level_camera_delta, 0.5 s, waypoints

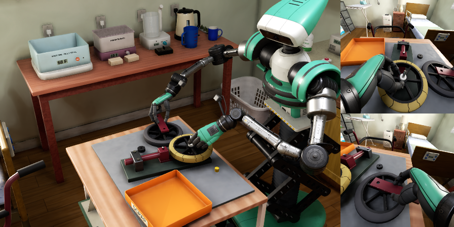R -63 978 1612, 2 87 -49, -95 -13 -27, 27, tips 15 25 124, 23 64 125, 6 70 126, -10 43 56, -22 42 51. L 87 939 1383, -43 77 47, 74 0 67, 23, tips 15 -20 125, 16 -73 126, 6 -44 74, -10 -40 66, -22 -39 59. Base. Camera 1053, -1 50 86, 100 2 0

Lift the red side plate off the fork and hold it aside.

R499518500500500500485t500513497i500495499m500491497r500500500l501500500 L500500500500500500499t500500500i500500500m500500500r500500499l500500500 B500500500
